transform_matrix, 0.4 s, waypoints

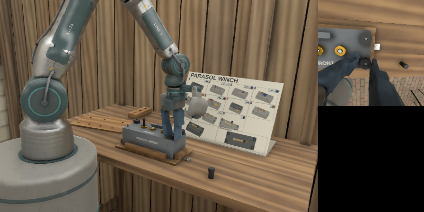R 403 -204 97, 0 -9 -100, -2 -100 9, 32. Base. Camera -322 -802 465, 70 66 -27, 70 -72 4
matrix: 1.000 -0.023 0.003 0.403 -0.022 -0.996 -0.090 -0.204 0.005 0.090 -0.996 0.097; gripper: 0.032
base: 0.000 0.000 0.000

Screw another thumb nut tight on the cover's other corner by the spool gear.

matrix: 0.996 0.090 0.012 0.404 0.091 -0.992 -0.088 -0.204 0.004 0.089 -0.996 0.098; gripper: 0.036
